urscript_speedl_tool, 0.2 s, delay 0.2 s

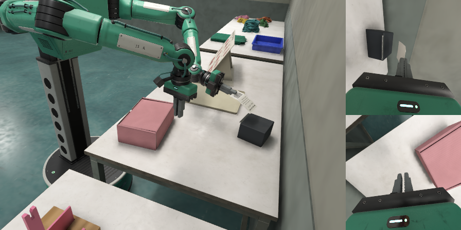R 42 439 730, 1 100 -1, -76 1 65, 7. L 288 451 941, 79 18 -59, 14 -98 -11, 0. Base. Camera 1422, 3 52 85, 100 -5 0

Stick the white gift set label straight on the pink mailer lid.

speedl(in_tool([0.000, 0.000, 0.000, 0.00, 0.00, 0.00]), a=5) # right
rq_move(235) # right
speedl(in_tool([0.000, 0.000, 0.000, 0.00, 0.00, 0.00]), a=5) # left
rq_move(255) # left
set_base([0.000, 0.000, 0.00])
